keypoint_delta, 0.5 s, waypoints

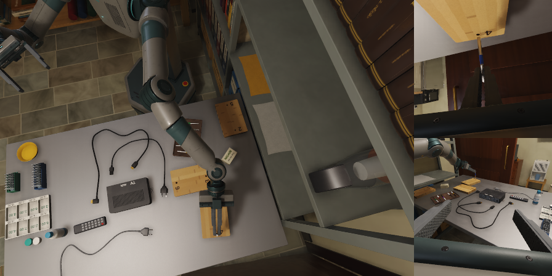R -705 784 495, 70 23 -68, -71 13 -69, 128. L 38 941 -97, 2 50 -87, 100 0 3, 7. Base. Camera 1053, 0 96 29, 100 0 0

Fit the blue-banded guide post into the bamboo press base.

R500500500500500499500500499 L499506500494501499507501499 B500500500
